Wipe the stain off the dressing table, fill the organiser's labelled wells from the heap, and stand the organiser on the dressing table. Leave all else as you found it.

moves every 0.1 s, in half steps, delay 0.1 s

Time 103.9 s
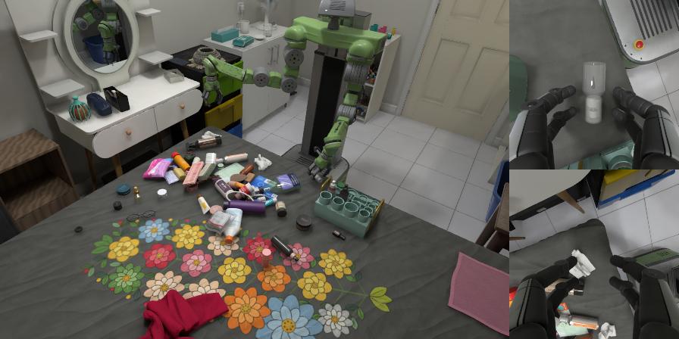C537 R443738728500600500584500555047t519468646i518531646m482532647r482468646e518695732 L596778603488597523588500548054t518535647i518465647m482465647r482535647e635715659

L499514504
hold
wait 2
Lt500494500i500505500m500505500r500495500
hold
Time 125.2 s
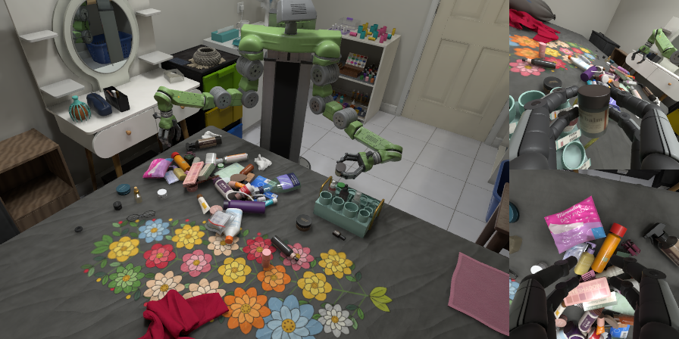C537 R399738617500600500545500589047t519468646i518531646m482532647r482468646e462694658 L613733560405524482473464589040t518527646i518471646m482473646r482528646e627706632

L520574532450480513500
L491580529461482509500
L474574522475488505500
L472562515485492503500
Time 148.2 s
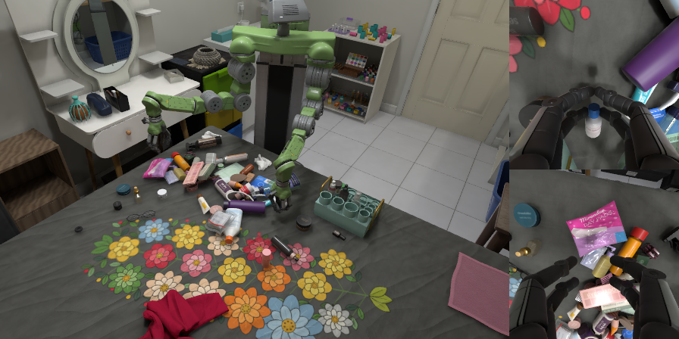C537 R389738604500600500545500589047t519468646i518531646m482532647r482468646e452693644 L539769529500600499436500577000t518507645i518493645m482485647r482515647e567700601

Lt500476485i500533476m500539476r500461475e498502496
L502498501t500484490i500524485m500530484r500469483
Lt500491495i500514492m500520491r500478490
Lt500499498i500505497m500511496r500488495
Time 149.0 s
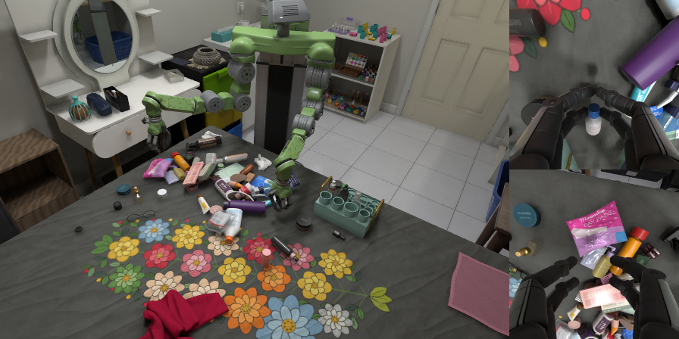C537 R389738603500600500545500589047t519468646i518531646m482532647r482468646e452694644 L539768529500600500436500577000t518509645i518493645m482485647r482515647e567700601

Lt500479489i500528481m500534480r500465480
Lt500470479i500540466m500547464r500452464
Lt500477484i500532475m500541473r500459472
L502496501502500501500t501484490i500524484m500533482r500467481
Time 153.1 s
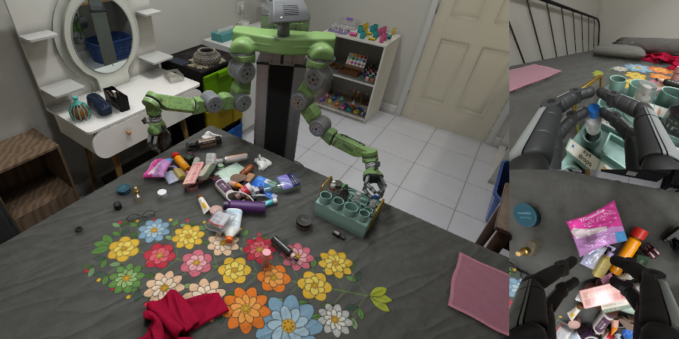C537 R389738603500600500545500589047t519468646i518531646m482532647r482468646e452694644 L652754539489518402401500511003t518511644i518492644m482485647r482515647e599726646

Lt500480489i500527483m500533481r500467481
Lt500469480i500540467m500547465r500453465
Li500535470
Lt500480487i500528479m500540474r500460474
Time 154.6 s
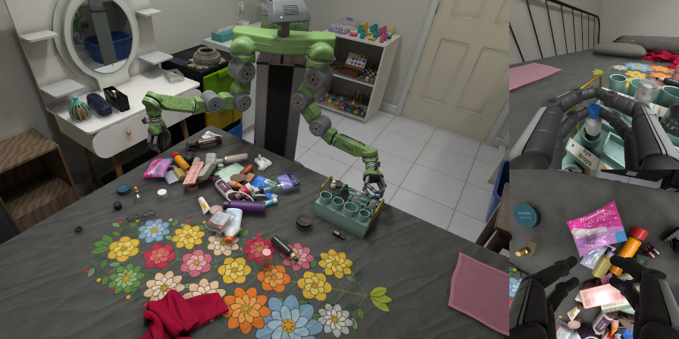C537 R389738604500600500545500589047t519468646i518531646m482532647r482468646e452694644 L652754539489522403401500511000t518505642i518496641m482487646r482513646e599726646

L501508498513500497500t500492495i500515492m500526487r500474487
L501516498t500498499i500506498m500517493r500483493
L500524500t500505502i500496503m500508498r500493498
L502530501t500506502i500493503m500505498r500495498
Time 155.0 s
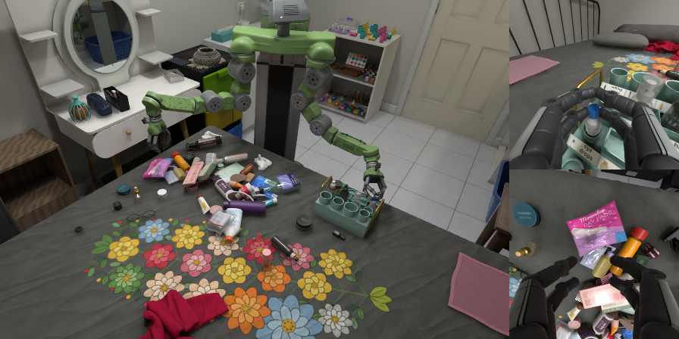C537 R389738604500600500545500589047t519468646i518531646m482532647r482468646e452694644 L652756538489529405401501512000t518507642i518496642m482486646r482513646e599725645

L502526501i500494503
L502514501t500489494i500515491m500524488r500476488
Lt500474485i500534476m500540474r500460474
L500504503502500501500t500469480i500540466m500548463r500452463
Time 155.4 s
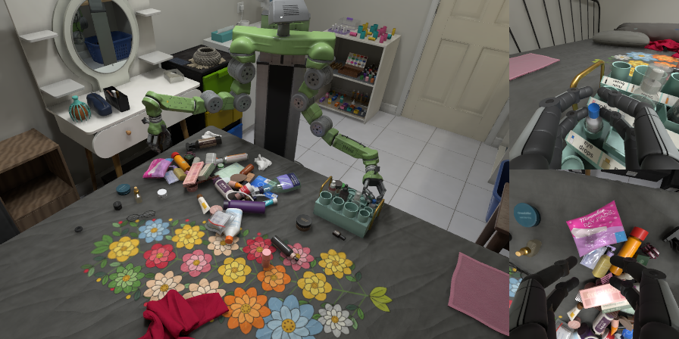C537 R389738604500600500545500589047t519468646i518531646m482532647r482468646e452694644 L652761538489528405401501511001t518510643i518493644m482486646r482514646e600726645

Lt500478487i500531477m500542472r500458472
Lt500485491i500523485m500534480r500466480
Lt500492495i500515492m500526487r500474487
Lt500498499i500506498m500517493r500483493
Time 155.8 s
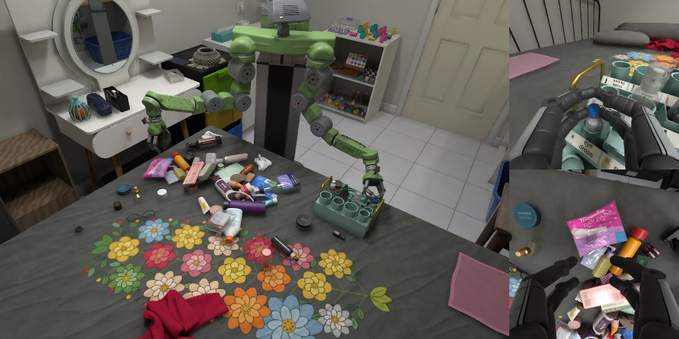C537 R389738604500600500545500589047t519468646i518531646m482532647r482468646e452694644 L652761538489529405401500511000t518505642i518496642m482487646r482513646e600726645

Lt500505502i500496503m500507498r500492498
Lt500506502i500493503m500505498r500495498
Lt500506502i500493503m500504499r500495499
Lt500507502i500491502m500501499r500498499
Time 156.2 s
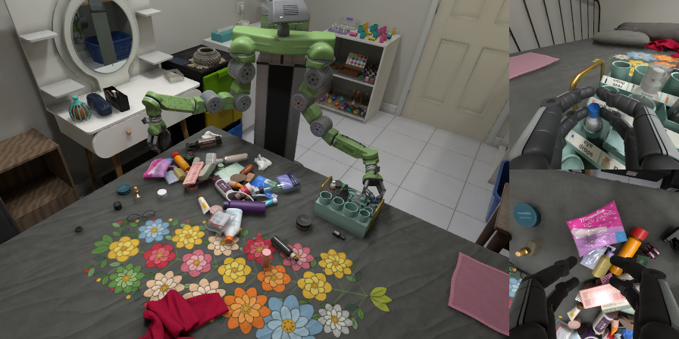C537 R389738604500600500545500589047t519468646i518531646m482532647r482468646e452694644 L652761538489529405401500511003t518511644i518491645m482485647r482515647e600726645

Lt500510502i500488502m500497500r500503500
L499502502t500510502i500489502m500496500r500504500
Lt500506501i500493501m500496500r500504500
Lt500501501
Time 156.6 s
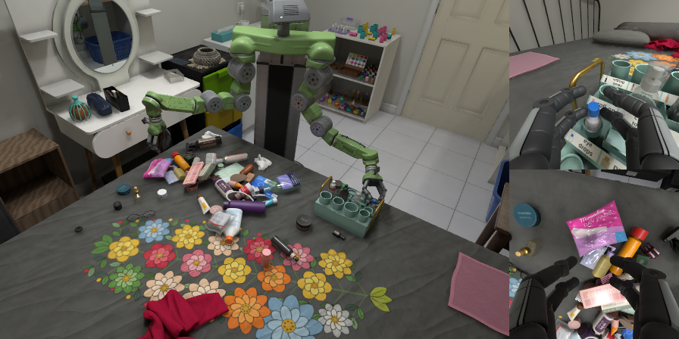C537 R389738603500600500545500589047t519468646i518531646m482532647r482468646e452694644 L652761538489529405401500511026t518522646i518479647m482482647r482518647e600726645

L502496507t500499500i500500499
L503492521
L505486541t500499500
Re500498500 L506476562i500501500e475508526
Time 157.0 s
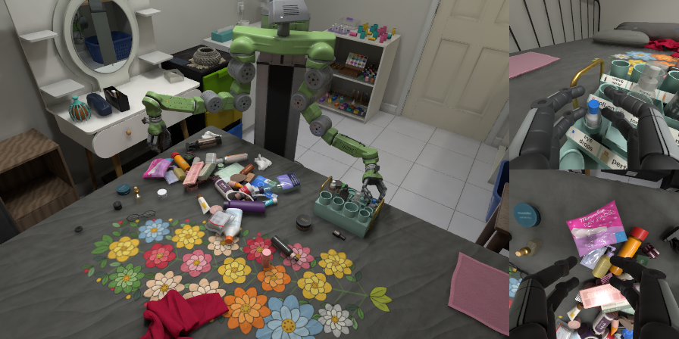C537 R389738603500600500545500589047t519468646i518531646m482532647r482468646e452694644 L652760541489529405401500511027t518521646i518479647m482480647r482520647e599726646

L507468566t500499500
L506464555
L504468532
L501486514t500499500i500501500
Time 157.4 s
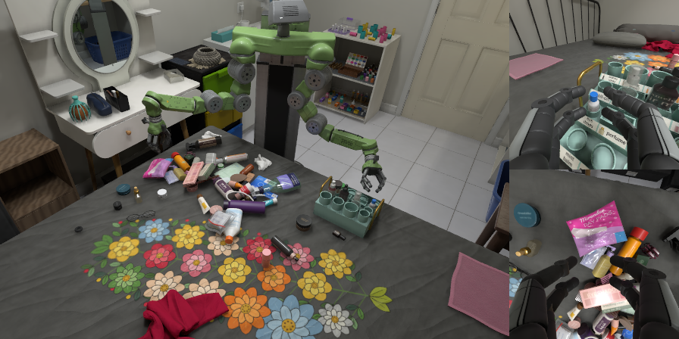C537 R389738604500600500545500589047t519468646i518531646m482532647r482468646e452693644 L653754553489529405401500511025t518521646i518479647m482480647r482520647e595726651

L502496504
hold
hold
hold
L509484495501504496500t500504500i500496500m500496500r500504500
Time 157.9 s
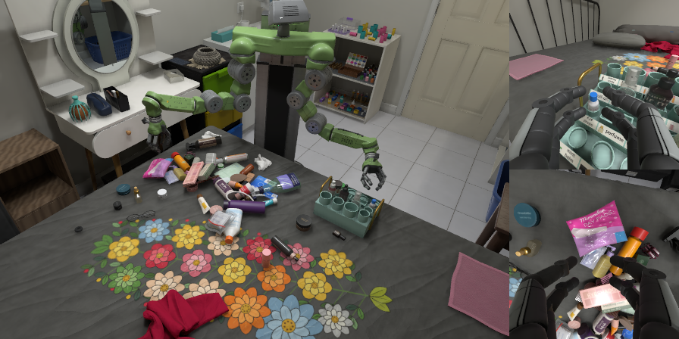C537 R389738604500600500545500589047t519468646i518531646m482532647r482468646e452693644 L654753554489529405401500511023t518520646i518480647m482480647r482520647e594726651

L517464488502510488500
L518442481504520477500
L509430474505530465500
L492432470505538457500
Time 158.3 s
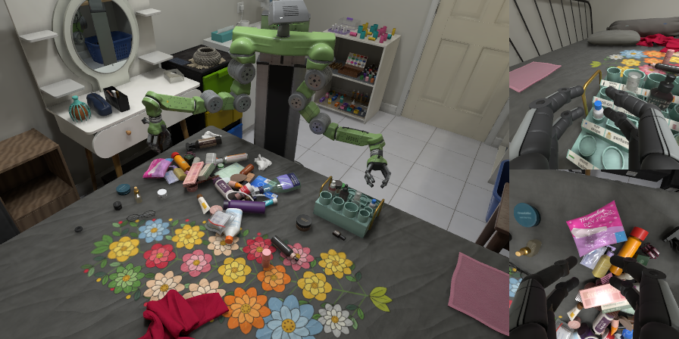C537 R389738603500600500545500589047t519468646i518531646m482532647r482468646e452693644 L656745551483532407403512522031t518524646i518477647m482477647r482523647e599724649

L473444470504544454500
L458458473503546453500
L448466475500546453500
L441474477499546455500
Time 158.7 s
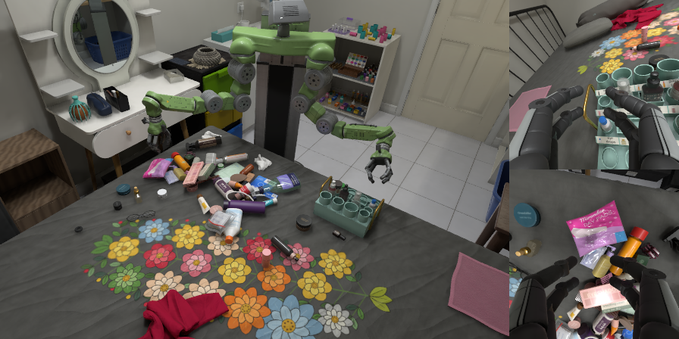C537 R389738603500600500545500589047t519468646i518531646m482532647r482468646e452693644 L649734545468543415423541550031t518524646i518476647m482476647r482524647e607720642

L438478477497546456500
L434484479496548458500
L430484481495550459500
L429488482494550461500
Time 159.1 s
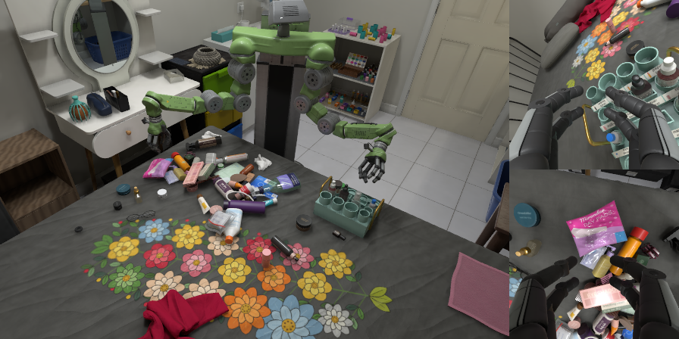C537 R389738603500600500545500589047t519468646i518531646m482532647r482468646e452693644 L635731540457553427461561568031t518524646i518476647m482476647r482524647e608717637

L428490484494550461500
L426494485491550461500
L425494487490552463500
L425496487490552465500
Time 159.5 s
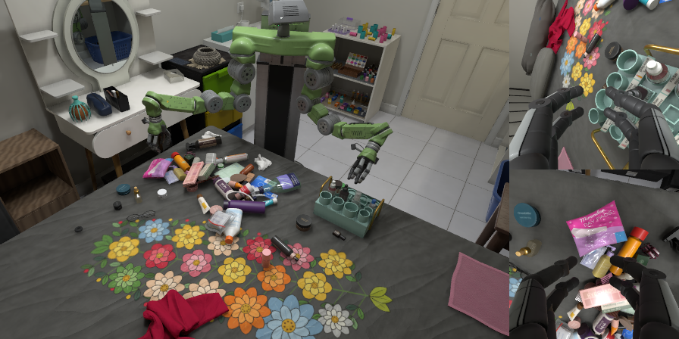C537 R389738603500600500545500589047t519468646i518531646m482532647r482468646e452693644 L619729537450563441506571571031t518524646i518476647m482476647r482524647e607716632

L422496487490552465500
L424498488488554467500
L424500488488554467500
L422502490487554469500
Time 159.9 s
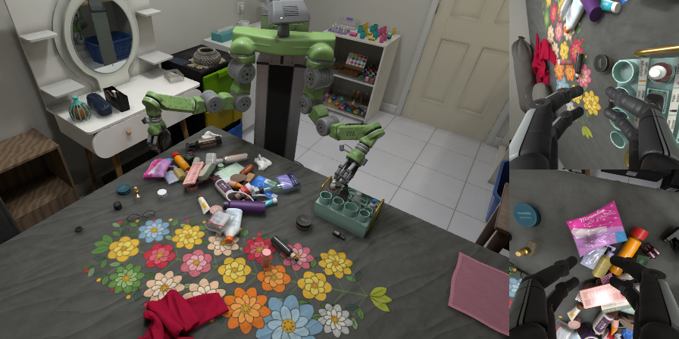C537 R389738603500600500545500589047t519468646i518531646m482532647r482468646e452693644 L603729535447572456548569554031t518524646i518476647m482476647r482524647e604714626

L421502492487556469500
L424502491487556471500
L424504491488556474500
L423506493488556474500
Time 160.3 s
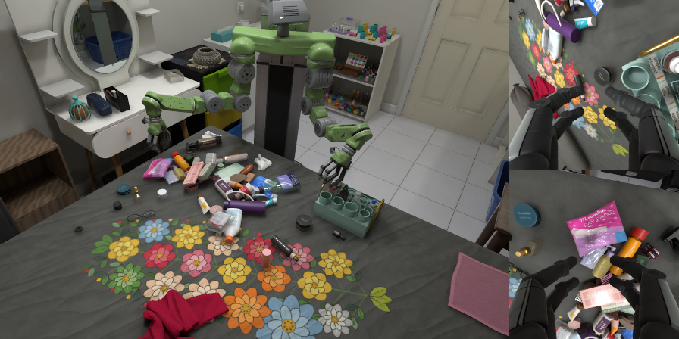C537 R389738604500600500545500589047t519468646i518531646m482532647r482468646e452693644 L587730533449580470578558522031t518524646i518476647m482476647r482524647e599713620

L424506494488556474500
L424506494486558476500
L424508494486558476500
L426510495486558476500
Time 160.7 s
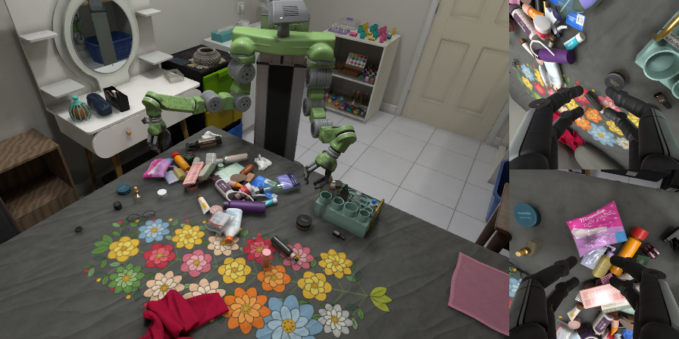C537 R389738603500600500545500589047t519468646i518531646m482532647r482468646e452693644 L570732532454587482589543482031t518524646i518476647m482476647r482524647e593711613

L426510495488558477500
L429512495488558480500
L429514495488560480500
L433514496490558481500
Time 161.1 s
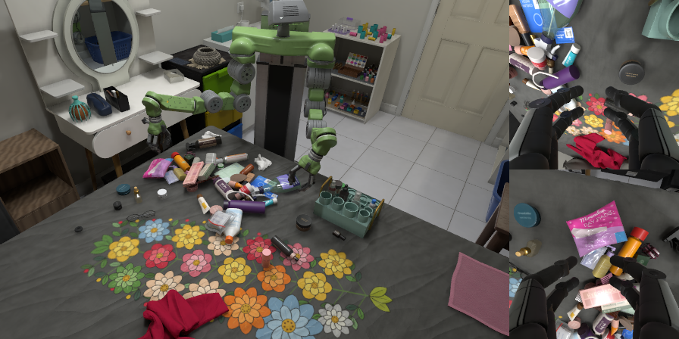C537 R389738603500600500545500589047t519468646i518531646m482532647r482468646e452693644 L555735531464593492578525442031t518524646i518476647m482476647r482524647e585709607

L439514498491552482500
L453512500493542486500
L467508502494530492500
L484502500495514496500
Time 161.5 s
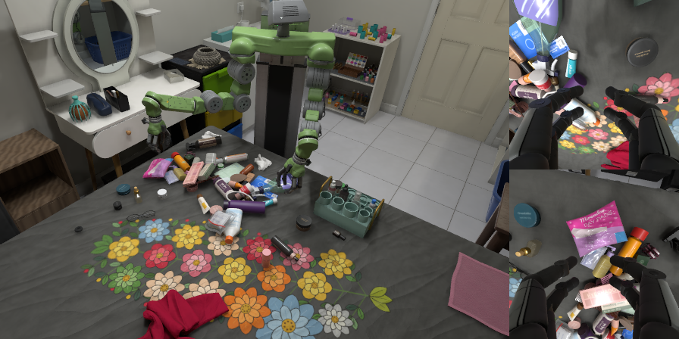C537 R389738603500600500545500589047t519468646i518531646m482532647r482468646e452693644 L543738531474596498555513417031t518524646i518476647m482476647r482524647e576708602

hold
hold
L503500503500500500500
hold
B500503499
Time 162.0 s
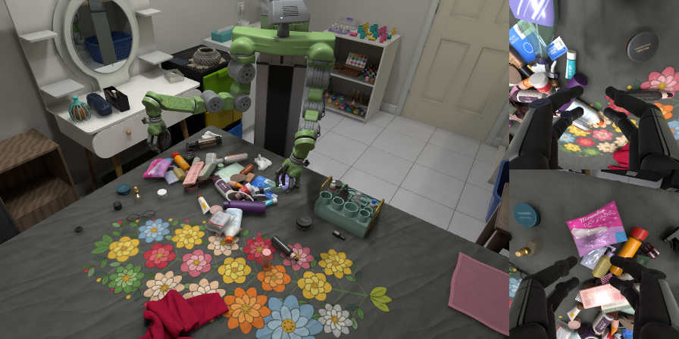C537 R389738604500600500545500589047t519468646i518531646m482532647r482468646e452693644 L542739531475597498551511415031t518524646i518476647m482476647r482524647e575708601

B500509496
B500517492
B499524489
B499531487
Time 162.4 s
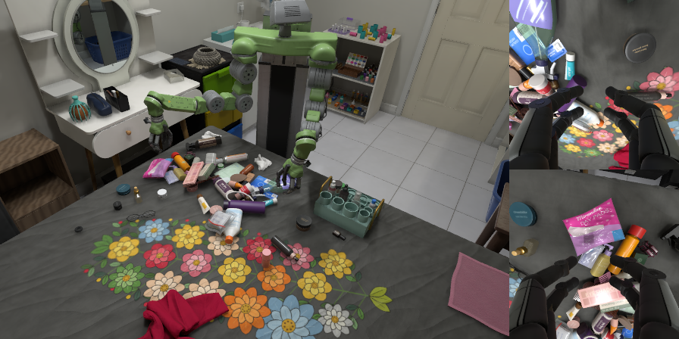C537 R393738606500600500547500588047t519468646i518531646m482532647r482468646e457693645 L545739530475597498550511414031t518524646i518476647m482476647r482524647e579708600

B499538484
B500544481
B499549479
B499554477
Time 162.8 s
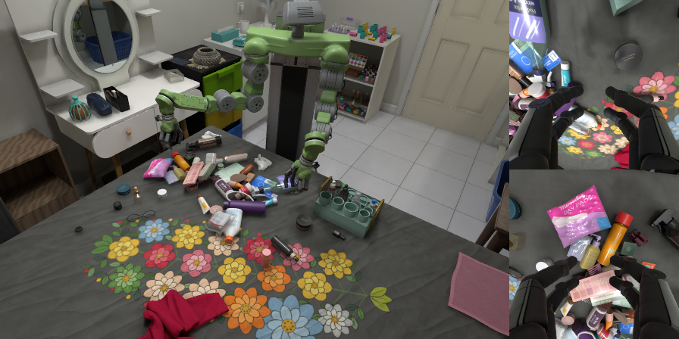C537 R405738611500600500551500586047t519468646i518531646m482532647r482468646e468693647 L553739528475597499546511412031t518524646i518476647m482476647r482524647e589708597

L502498501 B499559474
B500563472
B500566471
B500570470
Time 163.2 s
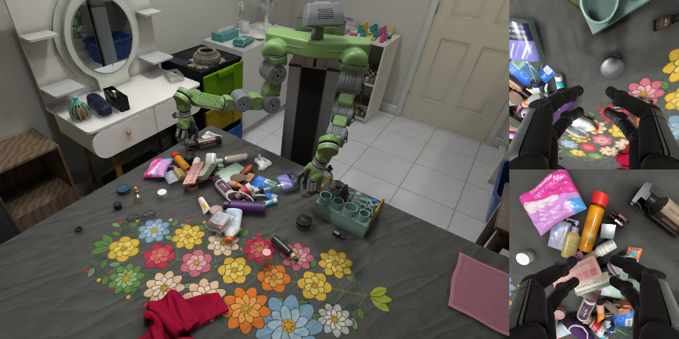C537 R425738618500600500557500582047t519468646i518531646m482532647r482468646e490693649 L566739524475597501539511409031t518524646i518476647m482476647r482524647e606708591

B500572469
B500575468
B500575467
B500577466
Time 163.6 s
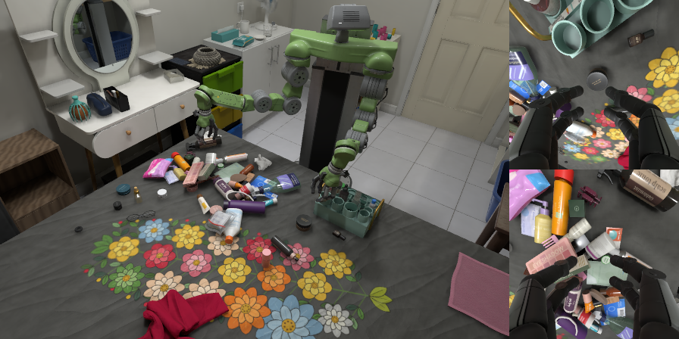C537 R453738625500600500566500576047t519468646i518531646m482532647r482468646e524693649 L584739517475597504529511405031t518524646i518476647m482476647r482524647e633708578

B500576467
B500575468
B500573468
B499570469
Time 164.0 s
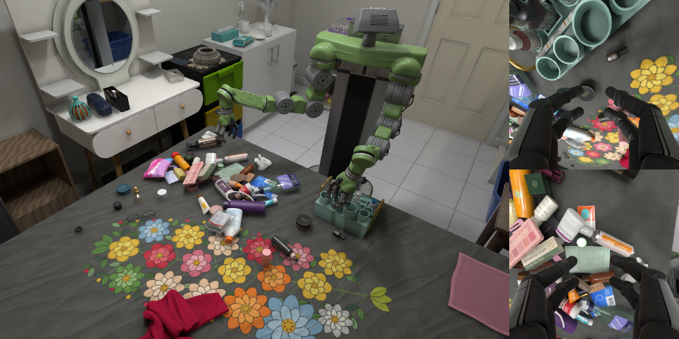C537 R479738629500600500572500569047t519468646i518531646m482532647r482468646e552693646 L599739509475597506520511403031t518524646i518476647m482476647r482524647e653708565

B499568470
B500565472
B500561473
B499556476
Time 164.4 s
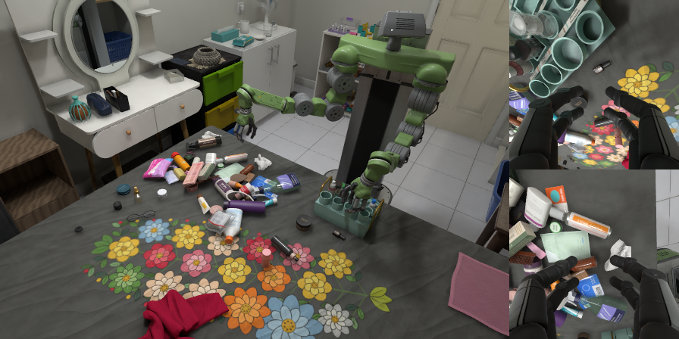C537 R502738630500600500578500563047t519468646i518531646m482532647r482468646e576693641 L612739501476597508512511401031t518524646i518476647m482476647r482524647e670708552

B499551478
B500545480
B500539482
B499533486
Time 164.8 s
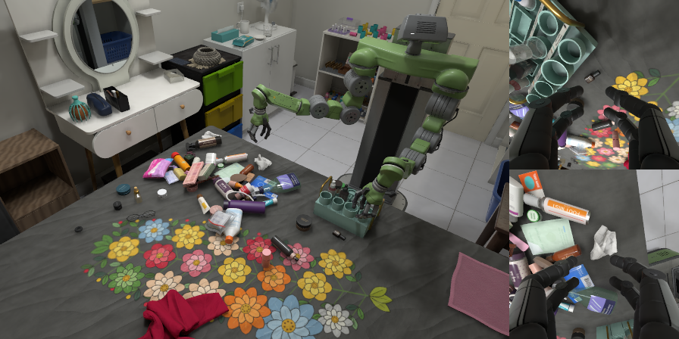C537 R517738630500600500581500558047t519468646i518531646m482532647r482468646e589693638 L619739495476597509507511401031t518524646i518476647m482476647r482524647e680708544

B499526489
B499520492
B500513494
hold
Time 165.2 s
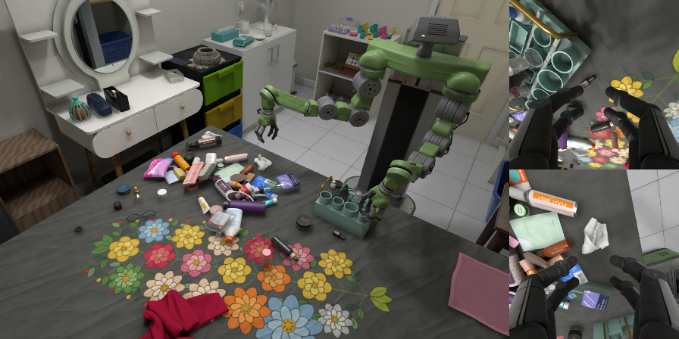C537 R525738630500600500583500556047t519468646i518531646m482532647r482468646e600693635 L624739492477597510504511401031t518524646i518476647m482476647r482524647e686708538

hold
hold
hold
hold
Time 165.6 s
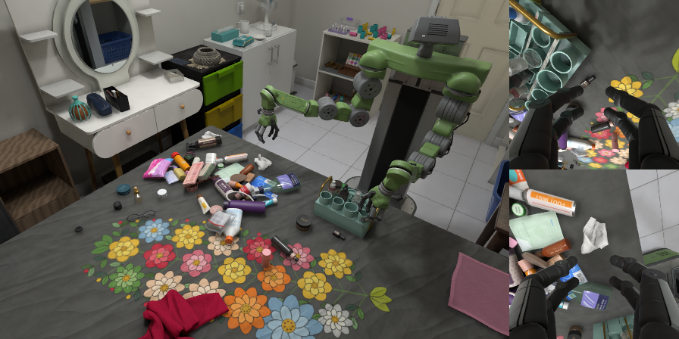C537 R525738630500600500583500556047t519468646i518531646m482532647r482468646e601693634 L624739491477597510503511401031t518524646i518476647m482476647r482524647e687708537

hold
hold
hold
L496510502497510497500
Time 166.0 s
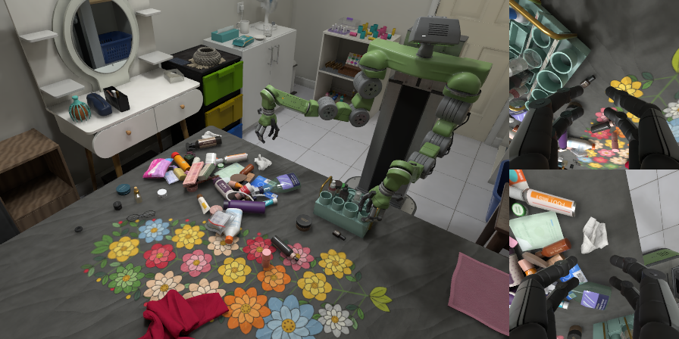C537 R526738630500600500583500556047t519468646i518531646m482532647r482468646e601693634 L624739491477597510503511401031t518524646i518476647m482476647r482524647e687708537

L489524504494524495500
L481540507490540494500
L474550509486552491500
L470558511485560487500
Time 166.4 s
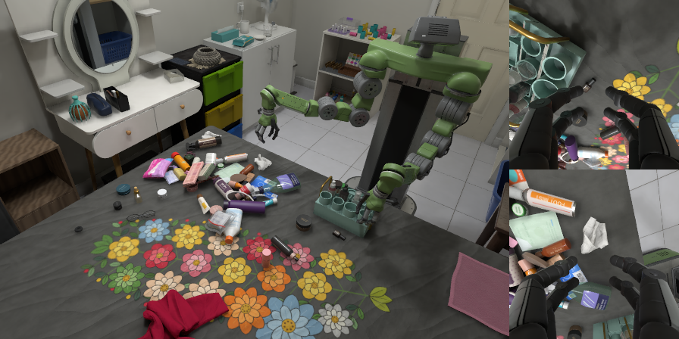C537 R526738630500600500583500556047t519468646i518531646m482532647r482468646e601693634 L620747492484598509478505403031t518524646i518476647m482476647r482524647e683711537

L469558513485562487500
L471556513486562488500
L474552509486558488500
L481540507489546491500
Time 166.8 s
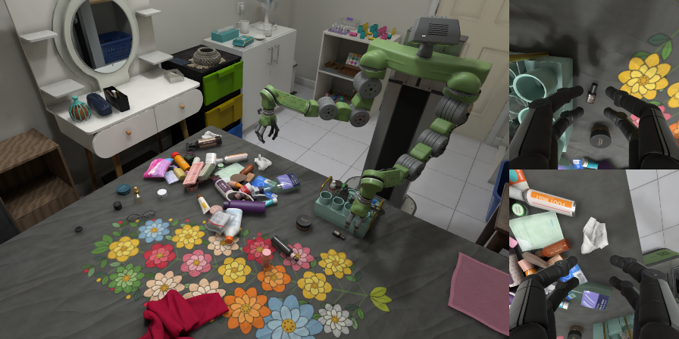C537 R526738630500600500583500556047t519468646i518531646m482532647r482468646e601693634 L615757494496600504442501418031t518524646i518476647m482476647r482524647e677713538

L488528505492532494500
L495514503494518498500
L499502502497506500500
hold
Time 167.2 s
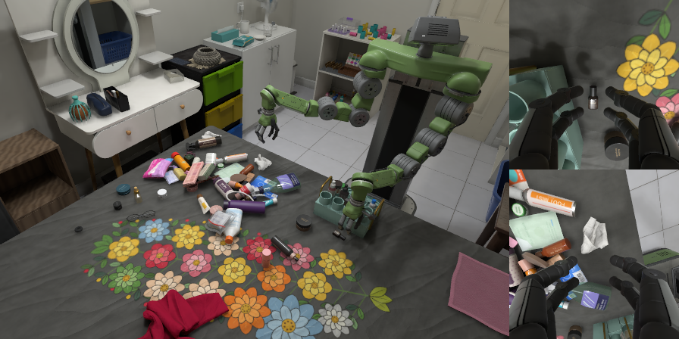C537 R526738630500600500583500556047t519468646i518531646m482532647r482468646e601693634 L612763495500600500427500432031t518524646i518476647m482476647r482524647e673713540

hold
hold
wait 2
L502514501e503492503
L503530503e503496503
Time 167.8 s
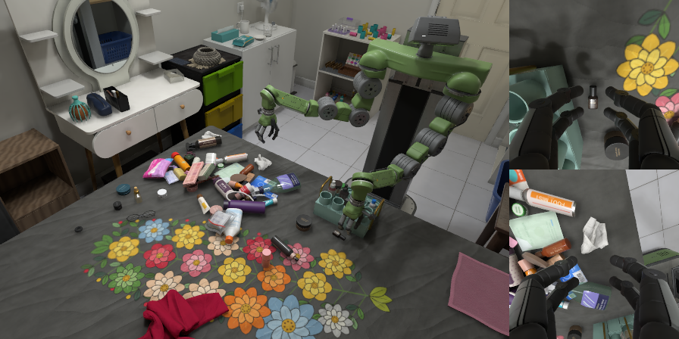C537 R526738630500600500583500556047t519468646i518531646m482532647r482468646e601693634 L612763495500600500427500431031t518524646i518476647m482476647r482524647e674713540

L503550503e505506504
L503564503500498500500e505516504
Re498500499 L502562501e502514501
L502556501
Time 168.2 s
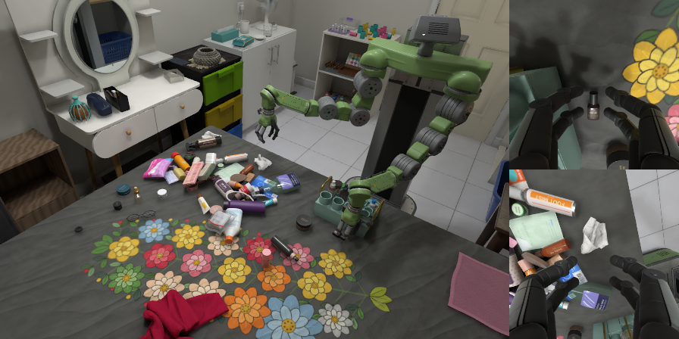C537 R526738630500600500583500556047t519468646i518531646m482532647r482468646e601693634 L612776496501600500428501431031t518524646i518476647m482476647r482524647e674715541

L502542501
L502530501
L502514501
hold
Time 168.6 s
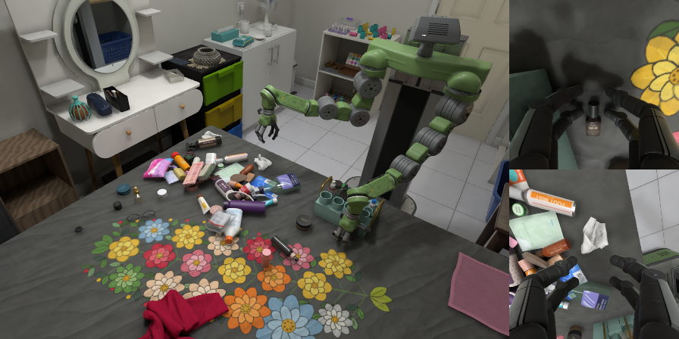C537 R526738630500600500583500556047t519468646i518531646m482532647r482468646e601693634 L612783496501600500428500431031t518524646i518476647m482476647r482523647e674716541

hold
Lt500496500i500505500m500505500r500495500
hold
Lt500496500i500505500m500505500
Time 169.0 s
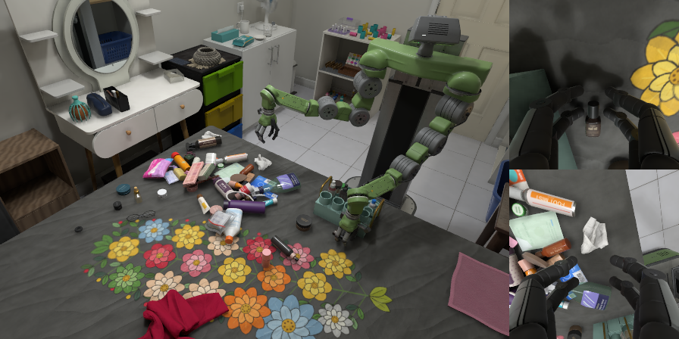C537 R526738630500600500583500556047t519468646i518531646m482532647r482468646e601693634 L612783496500600500428500431025t518521646i518479647m482479647r482521647e674716541

Lt500496500i500505500m500505500r500495500
L503500500t500496500i500505500m500505500r500495500
Lt500496500i500505500m500505500r500495500
Lt500496500i500505500m500505500r500495500
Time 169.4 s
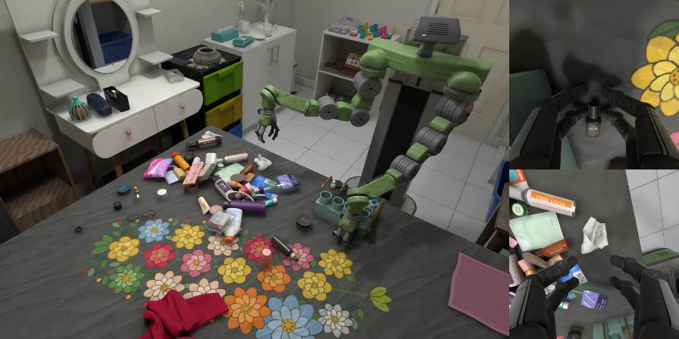C537 R526738630500600500583500556047t519468646i518531646m482532647r482468646e601693634 L612783496500600500428500431016t518517646i518484647m482483647r482517647e674716541

Lt500496500i500505500m500500499r500500499
Lt500496501i500505500r500500499
Lt500496501i500505500
Lt500495500i500505500
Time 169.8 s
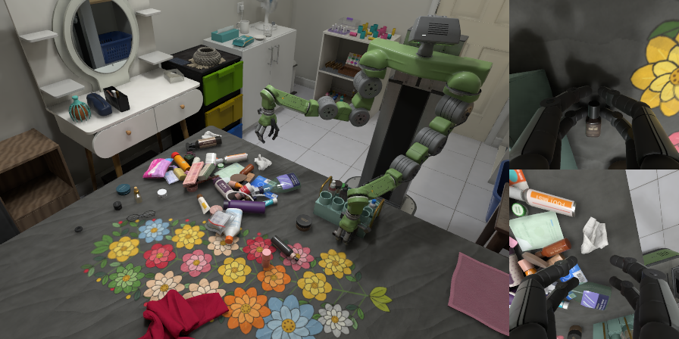C537 R526738630500600500583500556047t519468646i518531646m482532647r482468646e601693634 L612783496500600500428500431006t518512647i518490647m482483646r482517646e674716541

Lt500494500i500505500m500499501r500500501
Lt500494500i500504500
Lt500488494i500518491m500518493r500482493
Lt500474483i500537474m500539478r500462478
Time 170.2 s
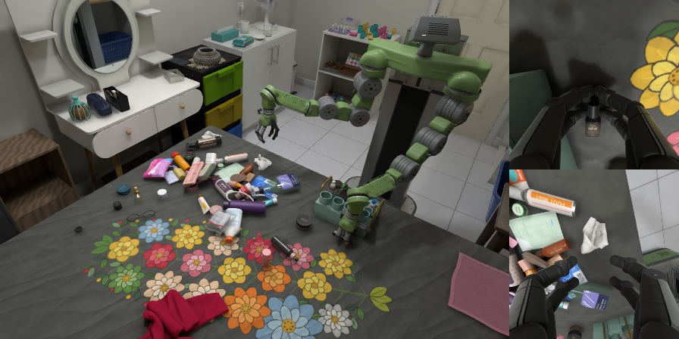C537 R526738630500600500583500556047t519468646i518531646m482532647r482468646e601693634 L612782495500600500428500431000t518507647i518493647m482482647r482517647e674716541

Lt500465473i500547458m500549463r500452463
L502494501t500467475i500546460m500547465r500453465
L500482500
L500464500t500468476m500546466
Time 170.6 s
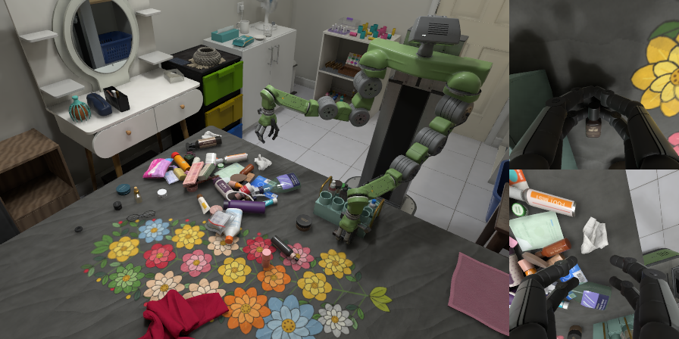C537 R526738630500600500583500556047t519468646i518531646m482532647r482468646e601693634 L612782496500600500428500431000t518504645i518495646m482486645r482513645e674716541

L503444500
L503440500
L501448498
L502468501t500471479i500543464m500544470r500456469
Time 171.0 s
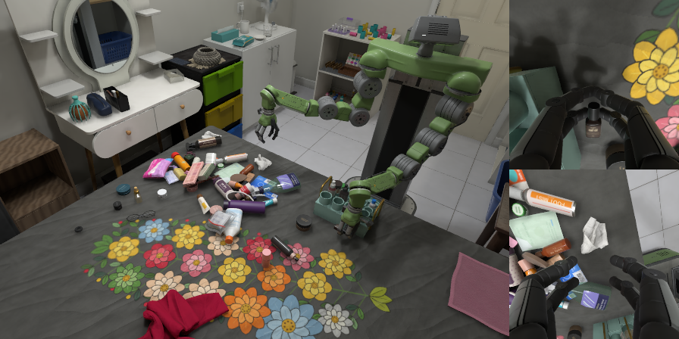C537 R526738630500600500583500556047t519468646i518531646m482532647r482468646e601693634 L612772495500600500428500431000t518504645i518495646m482486645r482513645e675715541

L502484501t500476484i500536473m500537477r500463477
L502494501t500483488i500529481m500530484r500470484
Lt500489493i500520489m500521491r500479491
Lt500496497i500510495m500512496r500488496
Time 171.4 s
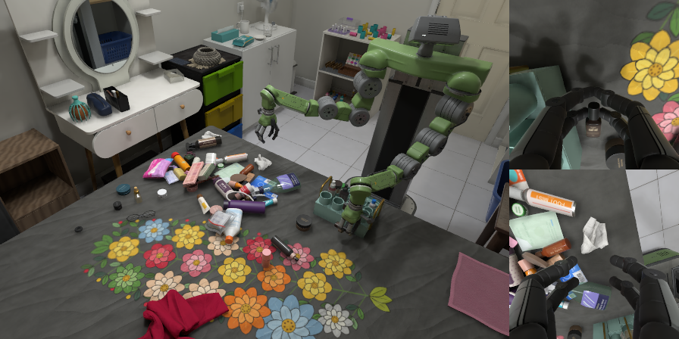C537 R526738630500600500583500556047t519468646i518531646m482532647r482468646e601693634 L612769496500600500428500431000t518505645i518495646m482486646r482514646e674714541

Lt500501500i500501499m500504499r500495499
Lt500501499
Li500501499
hold
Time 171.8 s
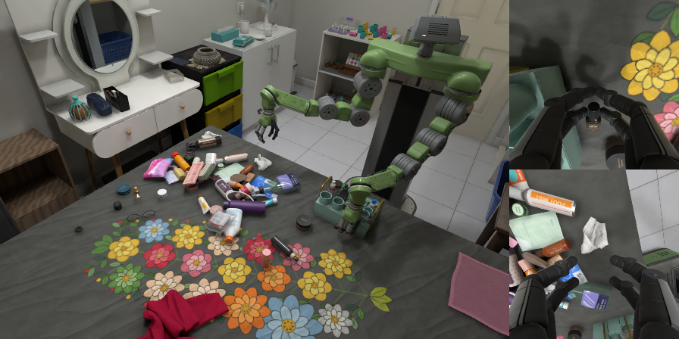C537 R526738630500600500583500556047t519468646i518531646m482532647r482468646e601693634 L612769496500600500428500431000t518508645i518495646m482484647r482515647e674714541

hold
hold
Lt500498500
hold
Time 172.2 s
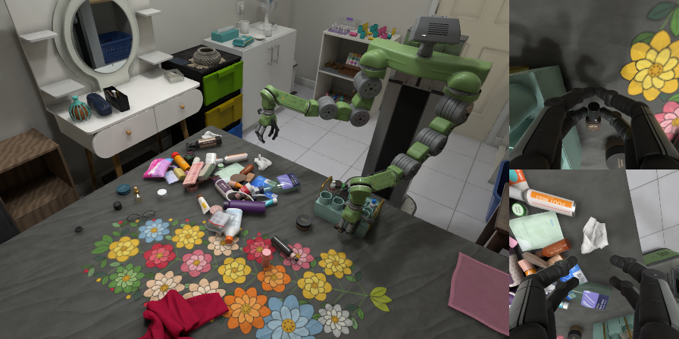C537 R526738630500600500583500556047t519468646i518531646m482532647r482468646e601693634 L612769496500600500428500431000t518508645i518495646m482484647r482515647e674714541

hold
Li500502499
Lt500498499
L502494501
L503478503498502499500i500503499
L506458508496504499500
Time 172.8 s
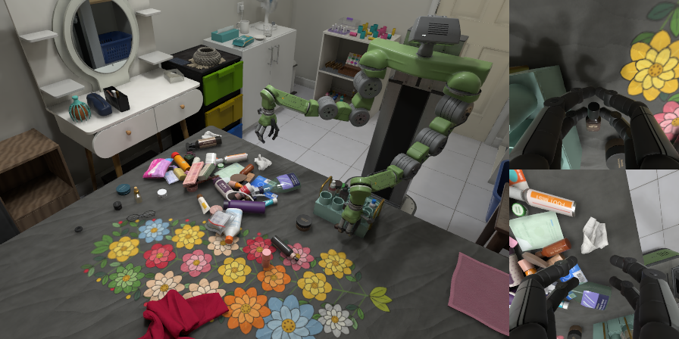C537 R526738630500600500583500556047t519468646i518531646m482532647r482468646e601693634 L612769496500600500428500431000t518508645i518494646m482484647r482515647e674714541

L510434513493506496500
L516414518488510493500
L522400524482516490500
L531400531476522488500
